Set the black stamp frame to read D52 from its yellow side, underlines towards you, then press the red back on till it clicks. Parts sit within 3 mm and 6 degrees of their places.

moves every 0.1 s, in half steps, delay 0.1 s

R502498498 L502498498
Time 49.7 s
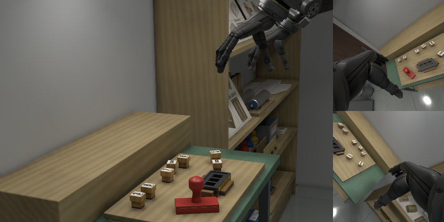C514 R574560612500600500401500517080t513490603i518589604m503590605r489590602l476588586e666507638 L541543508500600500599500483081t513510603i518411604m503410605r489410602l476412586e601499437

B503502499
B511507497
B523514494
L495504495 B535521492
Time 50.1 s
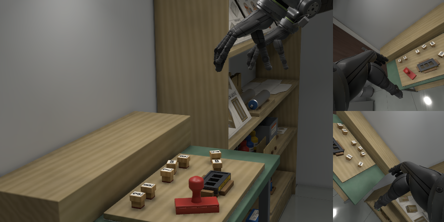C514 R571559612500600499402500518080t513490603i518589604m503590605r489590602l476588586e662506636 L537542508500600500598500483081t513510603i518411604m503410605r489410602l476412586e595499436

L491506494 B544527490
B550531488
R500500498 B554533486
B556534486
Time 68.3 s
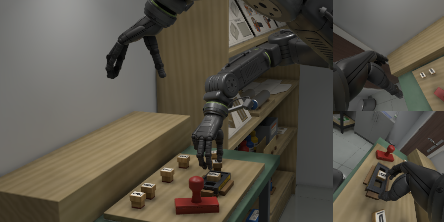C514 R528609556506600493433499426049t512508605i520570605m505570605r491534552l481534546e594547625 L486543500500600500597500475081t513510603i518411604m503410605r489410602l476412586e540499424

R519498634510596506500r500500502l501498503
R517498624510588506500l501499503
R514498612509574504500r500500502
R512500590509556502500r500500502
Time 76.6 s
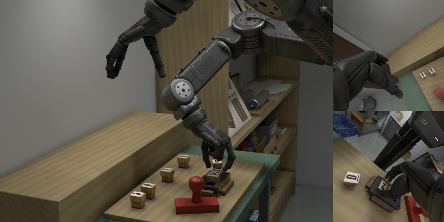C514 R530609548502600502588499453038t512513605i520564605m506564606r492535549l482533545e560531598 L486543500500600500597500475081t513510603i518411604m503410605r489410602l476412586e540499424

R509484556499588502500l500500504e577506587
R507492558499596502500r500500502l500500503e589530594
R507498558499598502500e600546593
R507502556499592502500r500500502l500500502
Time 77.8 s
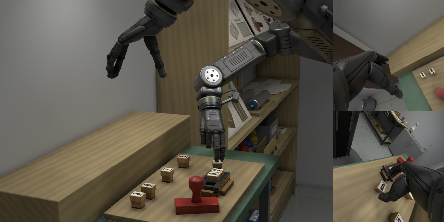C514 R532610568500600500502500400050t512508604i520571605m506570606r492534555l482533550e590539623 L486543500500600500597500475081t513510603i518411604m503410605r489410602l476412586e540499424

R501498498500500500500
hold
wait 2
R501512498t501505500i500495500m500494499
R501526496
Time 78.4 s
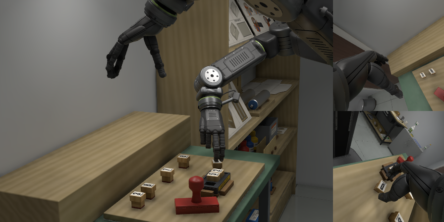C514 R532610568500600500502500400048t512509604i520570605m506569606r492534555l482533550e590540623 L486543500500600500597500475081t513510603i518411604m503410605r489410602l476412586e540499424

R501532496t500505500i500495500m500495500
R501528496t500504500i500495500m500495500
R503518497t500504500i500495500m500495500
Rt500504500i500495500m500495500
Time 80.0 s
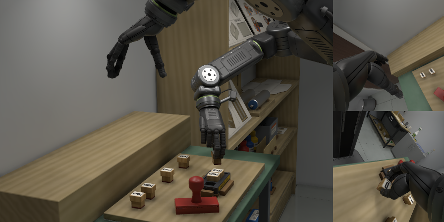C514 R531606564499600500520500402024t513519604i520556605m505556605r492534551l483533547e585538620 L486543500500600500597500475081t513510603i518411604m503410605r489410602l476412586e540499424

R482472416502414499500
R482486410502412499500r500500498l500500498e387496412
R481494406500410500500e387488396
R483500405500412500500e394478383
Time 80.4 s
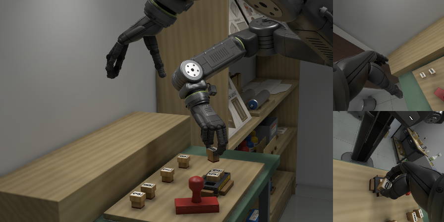C514 R528602550500600500564500423024t513519604i520556605m505556605r492533549l482533545e568537607 L486543500500600500597500475081t513510603i518411604m503410605r489410602l476412586e540499424

R483506407500420500500e407474378
R484514417500434500500r499501499l500501499e421468374
R488524441500456500500e445484405
R495532466501474502500e467500440
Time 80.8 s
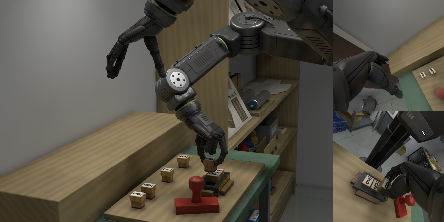C514 R525604536501600500589499455024t513519604i520556605m505556605r492534548l482534544e554532588 L486543500500600500597500475081t513510603i518411604m503410605r489410602l476412586e540499424

R499530488e484510473
R502520499r500501499l500501499
R502510501
hold
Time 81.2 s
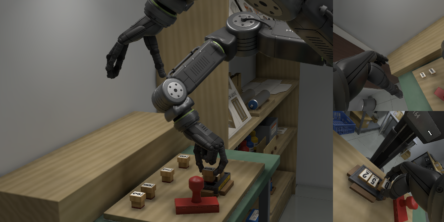C514 R524608534500600500591500459024t513519604i520556605m505556605r491535547l482535543e552533585 L486543500500600500597500475081t513510603i518411604m503410605r489410602l476412586e540499424

hold
hold
hold
R502498501
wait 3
R503498503498496499500
R506498507496494499500
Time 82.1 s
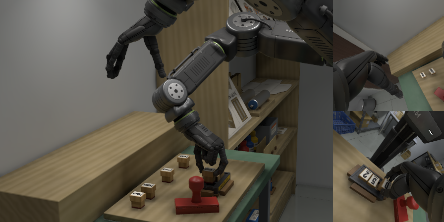C514 R524609534500600500591500459024t513519604i520556605m505556605r491535547l482535543e552533585 L486543500500600500597500475081t513510603i518411604m503410605r489410602l476412586e540499424

R506500507
hold
R502504501
R502508499
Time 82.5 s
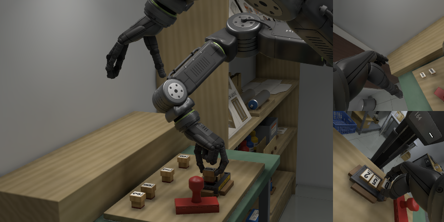C514 R525609535500600498592499461024t513519604i520556605m505556605r491535547l482535543e553534586 L486543500500600500597500475081t513510603i518411604m503410605r489410602l476412586e540499424

R502512499
R502516499
R502518501
R502520501
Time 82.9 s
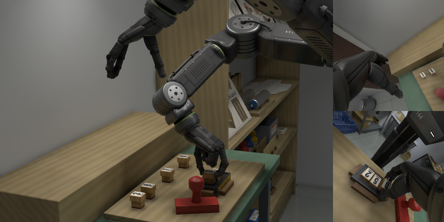C514 R525611535500600498592499462024t513519604i520556605m505556605r491535547l482535543e552536586 L486543500500600500597500475081t513510603i518411604m503410605r489410602l476412586e540499424

R502516501
R502512499
hold
hold
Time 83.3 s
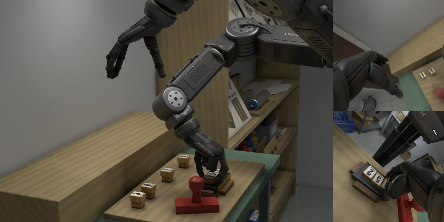C514 R525614535500600498592499461024t513519604i520556605m505556605r491535547l482535543e552537585 L486543500500600500597500475081t513510603i518411604m503410605r489410602l476412586e540499424

hold
R504500501t500517495r500501500
hold
hold
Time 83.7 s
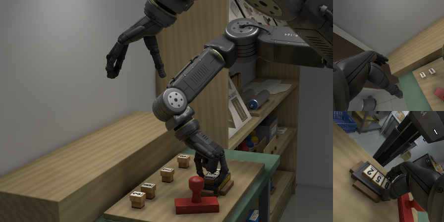C514 R525614535500600498592499461024t512519604i520556605m505556605r492536547l482535543e552537585 L486543500500600500597500475081t513510603i518411604m503410605r489410602l476412586e540499424

Rt500509498i500496499m500495498
R502496499t501500500i500501500m500499500r500499500
R502494499t501499500m500501500
R502488499t501499500i500502500m500502500
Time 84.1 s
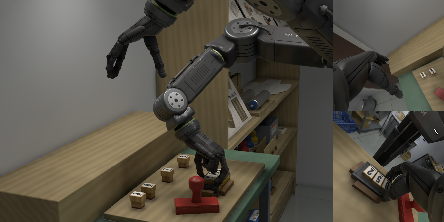C514 R525614535500600498592499461026t512518604i520557605m505556605r492535547l482535543e552537585 L486543500500600500597500475081t513510603i518411604m503410605r489410602l476412586e540499424

R502478501500502500500t500499500i500502500m500502500
R502464499500508500500t500498500i500503500m500503500e505478505
R499450498500526500500t500492500i500509500m500510500r500500501l500500501e512470515
R498440492500548500500t500488500i500513500m500514500r500499505l500499505e522462527
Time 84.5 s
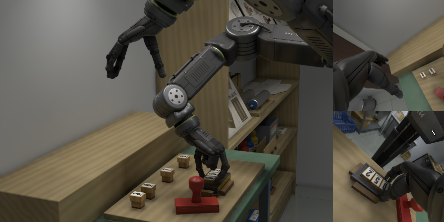C514 R525610535500600498591499459031t513516604i520560605m505560605r492535547l482535543e553534587 L486543500500600500597500475081t513510603i518411604m503410605r489410602l476412586e540499424

R495438483500570500500t500491500i500511500l500499503e529464538
R491442473500586500500t500496500l501498503e533478547
R486454464500594500500r500500502l501499503e532498549
R482466457500596500500r500500502e526512545
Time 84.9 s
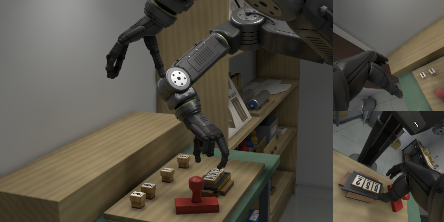C514 R524601532499600499569500428054t513506604i520572606m505572605r492534552l482533547e558529593 L486543500500600500597500475081t513510603i518411604m503410605r489410602l476412586e540499424

R481478451500598500500e521506534
R480486447498598501500r500500502l500500501e514484515
R479494446498598501500l500500501e508470500
R479498444498596501500e501454481
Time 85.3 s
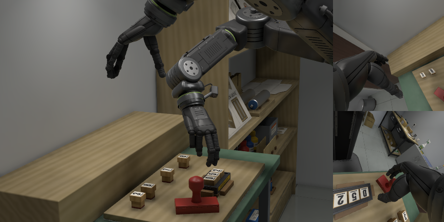C514 R520597524499600501521501402054t513506604i520572606m505573605r492534554l482533549e561528597 L486543500500600500597500475081t513510603i518411604m503410605r489410602l476412586e540499424

R479500444498588501500r500500501e495438460
R479502446498578501500e488424433
R483506451498564501500e487422421
R485508459498550501500e488430416
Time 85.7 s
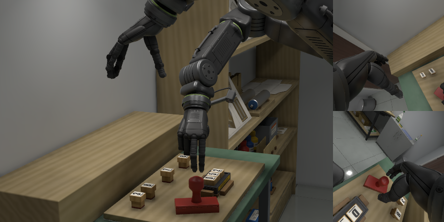C514 R516597515501600501472501404054t513506604i520572606m505573605r492534555l482533550e560516588 L486543500500600500597500475081t513510603i518411604m503410605r489410602l476412586e540499424

R491508473498532501500e491454436
R494508487499518502500e493476460
Re496496485
hold
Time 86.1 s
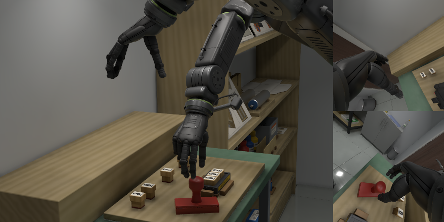C514 R514599511501600500455500411054t513506604i520572606m505573605r492534555l482533550e559510580 L486543500500600500597500475081t513510603i518411604m503410605r489410602l476412586e540499424

hold
hold
hold
hold
hold
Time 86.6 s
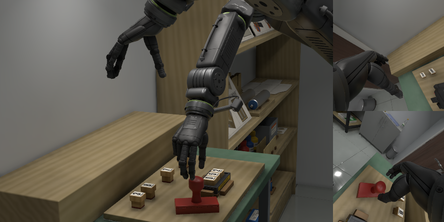C514 R514599511500600500455500411054t513506604i520572606m505573605r492534555l482533550e559510580 L486543500500600500597500475081t513510603i518411604m503410605r489410602l476412586e540499424

R504514499t500506500i500496500m500495500
R504528499e486520495
R504536499i500496500m500495500e484526496
R502532499t500504500i500495500m501495500e485526498
R502520499t500504500i500495500m501495500e492518500
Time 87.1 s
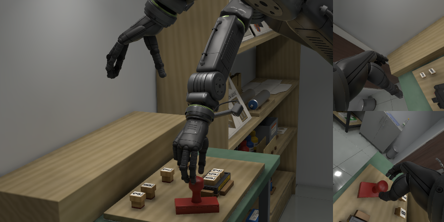C514 R514603511500600500455500411043t513512604i520568606m505567606r492534555l482533550e557513579 L486543500500600500597500475081t513510603i518411604m503410605r489410602l476412586e540499424

Rt500504500i500495500m500495500e494512502
R504502501t500504500i500494500m500495500
Rt500504500i500494500m500494500
Rt500504500i500494500m500494500
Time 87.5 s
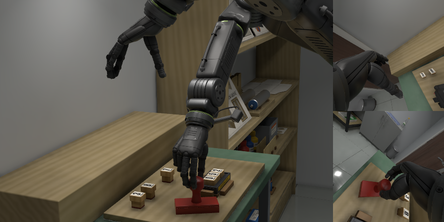C514 R514605511500600500455500411032t513516604i520561606m505561606r492534555l482533550e556513579 L486543500500600500597500475081t513510603i518411604m503410605r489410602l476412586e540499424

Rt500504500i500494500m500494500
Rt500499500i500498500m500499500
R502498499t500505499i500498499m500498498
R502486501t501511498i499496499m500496498r500500498l500500498
